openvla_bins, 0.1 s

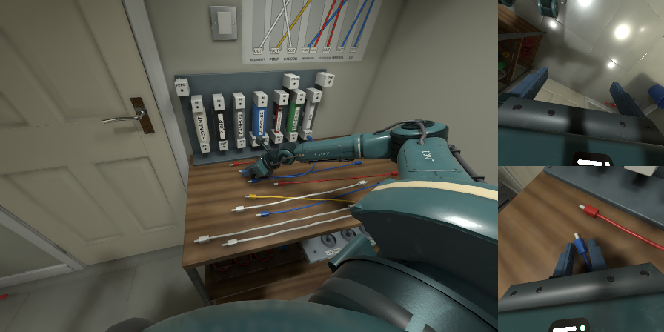R -10 22 691, -66 31 69, 47 -54 70, 26. L -466 241 97, 0 79 62, -83 34 -43, 110. Base. Head -34 38. Camera 459, 0 -79 -61

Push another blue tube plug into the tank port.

128 128 128 128 128 128 5 128 128 128 128 128 128 255 128 128 128 128 128
